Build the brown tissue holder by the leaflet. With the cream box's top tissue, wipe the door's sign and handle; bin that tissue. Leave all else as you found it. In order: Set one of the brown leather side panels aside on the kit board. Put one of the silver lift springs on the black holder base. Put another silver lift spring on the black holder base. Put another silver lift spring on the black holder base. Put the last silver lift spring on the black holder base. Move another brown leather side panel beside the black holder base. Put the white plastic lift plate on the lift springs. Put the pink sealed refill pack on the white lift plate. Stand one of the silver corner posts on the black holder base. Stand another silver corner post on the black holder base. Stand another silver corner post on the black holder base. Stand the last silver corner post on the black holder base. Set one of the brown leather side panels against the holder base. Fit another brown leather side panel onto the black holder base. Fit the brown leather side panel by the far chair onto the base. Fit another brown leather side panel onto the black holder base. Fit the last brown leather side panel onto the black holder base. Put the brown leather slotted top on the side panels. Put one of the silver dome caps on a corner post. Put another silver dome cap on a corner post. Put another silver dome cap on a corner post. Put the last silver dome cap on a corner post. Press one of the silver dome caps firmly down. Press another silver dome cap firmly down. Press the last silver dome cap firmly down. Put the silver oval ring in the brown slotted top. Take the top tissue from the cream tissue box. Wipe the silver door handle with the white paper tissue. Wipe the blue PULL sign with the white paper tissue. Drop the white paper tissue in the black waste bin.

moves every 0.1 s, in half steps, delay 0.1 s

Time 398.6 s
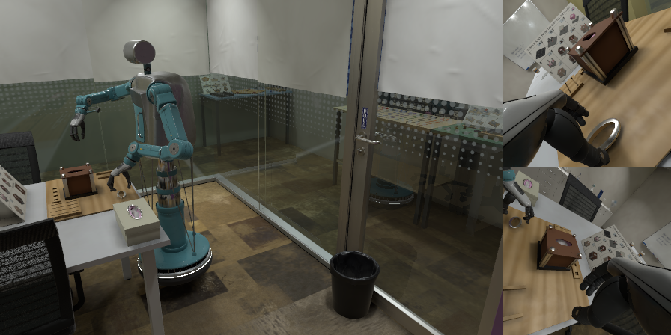C520 R253634753500600500473500404030t515525624i524569626m507570625e279584845 L332680675500600500592500540088t516506625i520400626m504404626e419623649

Lm500490499
Lt500503499
hold
hold
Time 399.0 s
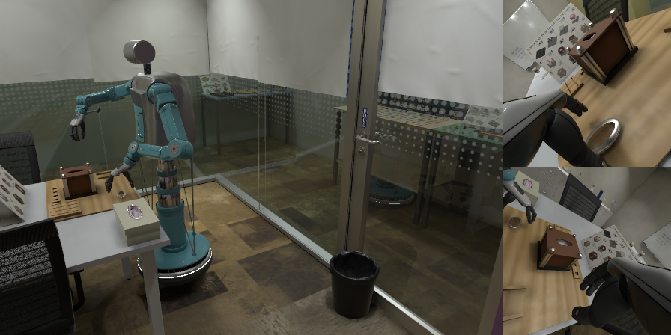C520 R253634753500600500473500404030t515525624i524569626m507570625e279584845 L332680675500600500592500540096t515512623i521397625m504394625e419623649

hold
Lt500494501i501500500m500502500
Lt500487501i500506500m500508500
Lt500483501i500510500m500512500
Lt500486500i500510499m500512500
Lt500493500i500510499m500512500
